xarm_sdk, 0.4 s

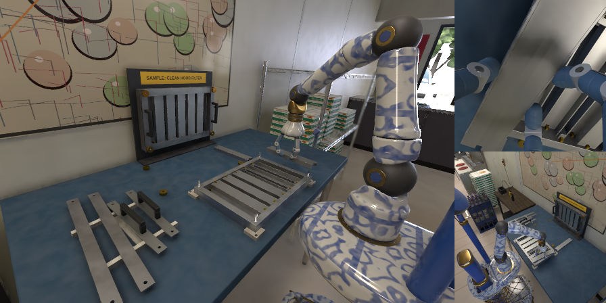R 395 -150 962, -2 1 -100, 13 99 0, 47, tips 0 -38 146, 22 17 144, -23 17 144. Base. Camera 84 651 1301, 58 -71 -39, -75 -65 7
arm.set_servo_cartesian([395.4, -150.4, 962.0, 179.7, -1.4, 172.3])
arm.set_gripper_position(281)
arm.move_thumb(0.0, -37.9, 146.3)
arm.move_index(22.5, 17.2, 144.4)
arm.move_middle(-22.6, 17.1, 144.4)
base.move(0.0, 0.0, 0.0)

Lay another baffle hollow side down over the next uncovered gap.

arm.set_servo_cartesian([414.1, -45.5, 956.8, 179.7, -3.1, 177.4])
arm.set_gripper_position(195)
arm.move_thumb(0.0, -24.9, 143.3)
arm.move_index(19.5, 8.2, 142.5)
arm.move_middle(-19.6, 8.1, 142.5)
